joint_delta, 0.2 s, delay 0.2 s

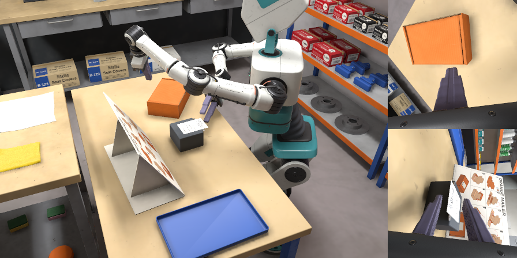R joints 71 27 -91 129 -160 29 -23, 325 180 889, 19 95 -26, 28 20 94, 42. L joints 107 16 -76 40 -71 104 -150, 590 108 1022, -2 -41 -91, 4 91 -41, 0. Torso joints 215. Base. Camera 132 1460 1790, 15 -79 -60, -98 -18 -1

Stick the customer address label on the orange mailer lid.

R461447535458532523442500 L501499500498500501500500 B500500500
